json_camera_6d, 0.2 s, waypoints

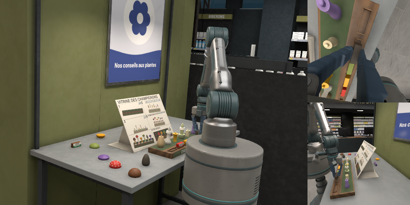R 282 176 1963, -6 99 15, 83 13 -55, 17. Base. Camera 569, 7 -98 -17
{"arm": {"position": [0.282, 0.176, 1.963], "rotation": [0.558, -0.088, 0.825, 0.827, 0.133, -0.546], "gripper": 0.017}, "base": [0.000, 0.000, 0.000]}

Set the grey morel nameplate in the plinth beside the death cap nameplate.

{"arm": {"position": [0.283, 0.187, 1.969], "rotation": [0.559, -0.098, 0.823, 0.827, 0.135, -0.545], "gripper": 0.009}, "base": [0.000, -0.001, 0.000]}
